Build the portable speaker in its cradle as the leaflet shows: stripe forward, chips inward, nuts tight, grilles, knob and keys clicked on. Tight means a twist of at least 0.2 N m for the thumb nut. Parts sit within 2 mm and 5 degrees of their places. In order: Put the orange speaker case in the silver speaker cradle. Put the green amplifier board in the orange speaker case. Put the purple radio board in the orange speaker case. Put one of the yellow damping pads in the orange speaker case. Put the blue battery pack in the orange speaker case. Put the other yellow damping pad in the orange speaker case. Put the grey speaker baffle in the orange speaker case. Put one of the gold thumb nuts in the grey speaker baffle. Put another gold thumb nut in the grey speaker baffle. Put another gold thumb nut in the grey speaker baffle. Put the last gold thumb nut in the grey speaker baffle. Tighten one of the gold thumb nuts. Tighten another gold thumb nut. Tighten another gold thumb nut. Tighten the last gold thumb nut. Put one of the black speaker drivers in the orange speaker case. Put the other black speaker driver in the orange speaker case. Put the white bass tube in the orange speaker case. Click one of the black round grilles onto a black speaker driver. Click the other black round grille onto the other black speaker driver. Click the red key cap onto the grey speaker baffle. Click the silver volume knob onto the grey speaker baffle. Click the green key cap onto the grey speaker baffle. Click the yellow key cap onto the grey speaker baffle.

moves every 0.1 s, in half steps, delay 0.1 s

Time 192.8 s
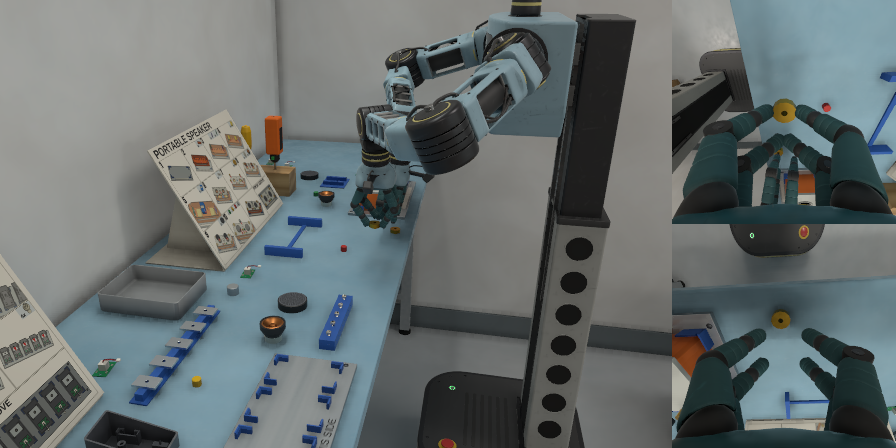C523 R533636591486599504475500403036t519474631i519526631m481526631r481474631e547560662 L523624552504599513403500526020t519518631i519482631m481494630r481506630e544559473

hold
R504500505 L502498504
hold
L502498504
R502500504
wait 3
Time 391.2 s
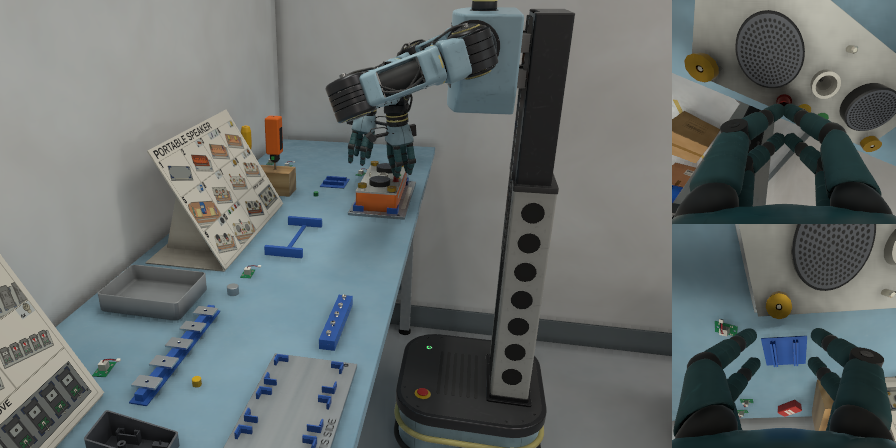C523 R517627684487599503474500403056t519464631i519536631m481536632r481464632e563564747 L545627647513599504474500597000t519506632i519493633m481494632r481508631e509563574

L503518499t500492496i500513494m500509495r500492496
Lm500508496
hold
hold
L501506498t500492497r500493497
L501500498t500497498i500507497m500503498r500497498
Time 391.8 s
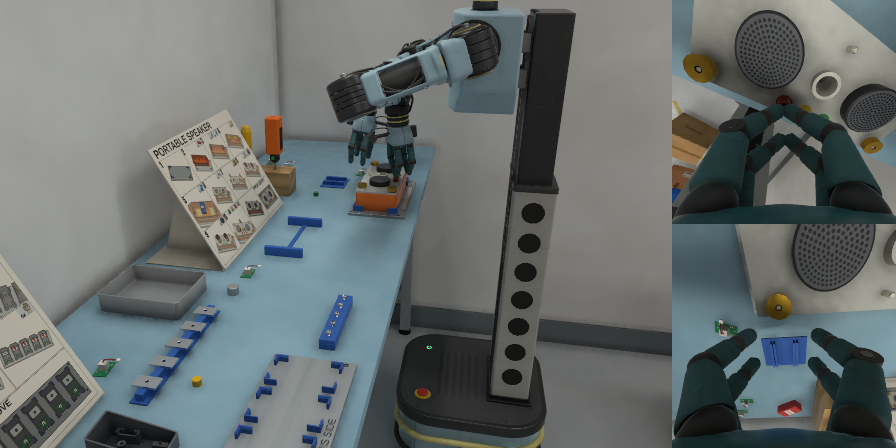C523 R517627684487599503474500403056t519464631i519536631m481536632r481464632e563564747 L545627647512599504474500596000t519506631i519493632m481496631r481508631e509563575

L501508498t500505500i500497499m500493500r500505500
L503518499t500511499i500490499m500487500r500510500
L503518499t500512500i500488499
Lt500511500i500486501
Lt500504500i500485503m500496500
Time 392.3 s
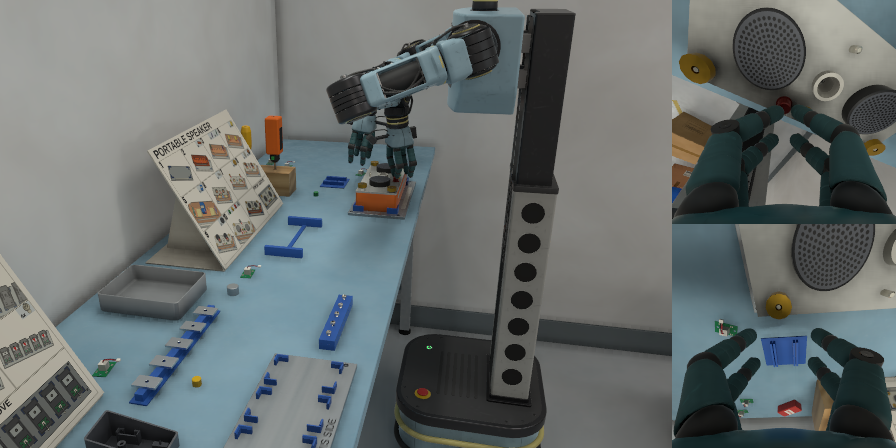C523 R517627684486599503474500403056t519464631i519536631m481536632r481464632e563564747 L545628647513599504474500596009t519517631i519492627m481485631r481516631e510564575

Li500483504
L502508497t500499500i500482505
Li500484505
Li500500501
Lt500496500i500506500m500504500r500496500
